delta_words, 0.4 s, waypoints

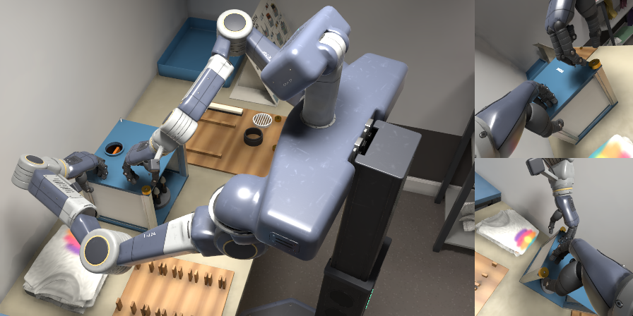R -250 1008 891, 0 100 0, -96 0 27, 37, tips 15 21 124, 24 73 125, 7 73 125, -10 40 66, -21 39 59. L -392 1049 921, 11 97 19, -53 22 -82, 34, tips 15 -22 124, 21 -71 125, 4 -72 125, -12 -72 121, -27 -73 109. Base. Camera 2055, 0 72 69, 100 0 0

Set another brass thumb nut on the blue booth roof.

R right 30 away 30 ccw 7 open 1t500500500i500500500m500500500r500500500l500500500 L down 8 near 1 tipnear 1 close 1t500499500i500500501m500499502r500501500l500500500 B500500500
